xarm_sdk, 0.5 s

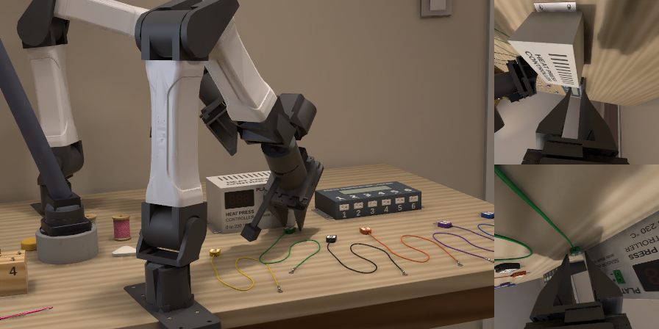R 382 -88 15, 51 51 -70, -60 79 14, 28. L 340 66 133, 52 -30 -80, 40 91 -8, 19. Camera -326 -1316 413, 44 87 -20, 89 -46 -4
right.set_servo_cartesian([381.7, -88.4, 15.3, 168.7, 44.9, -150.6])
right.set_gripper_position(317)
left.set_servo_cartesian([339.6, 65.5, 132.5, -174.3, 36.6, 159.7])
left.set_gripper_position(217)

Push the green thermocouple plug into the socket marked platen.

right.set_servo_cartesian([381.8, -88.1, 15.3, 168.7, 44.9, -150.6])
right.set_gripper_position(55)
left.set_servo_cartesian([335.1, 33.0, 135.1, -187.2, 36.9, 136.1])
